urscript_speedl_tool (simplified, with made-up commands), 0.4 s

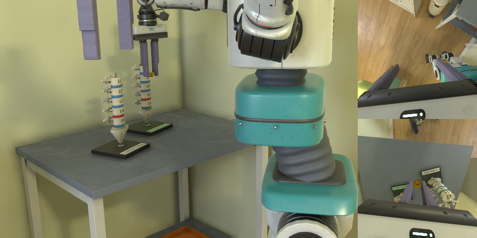R -109 257 1622, 0 100 -1, -81 0 -59, 27. L -116 77 775, 0 100 0, 27 0 96, 128. Base. Camera 1287, -1 26 97, 100 4 0

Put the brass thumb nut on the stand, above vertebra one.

right: speedl(in_tool([-0.062, 0.205, -0.105, -0.01, 0.01, -0.42]), a=5)
right: rq_move(221)
left: speedl(in_tool([0.000, 0.000, 0.000, 0.00, 0.00, 0.00]), a=5)
left: rq_move(0)
set_base([0.000, 0.000, 0.000])
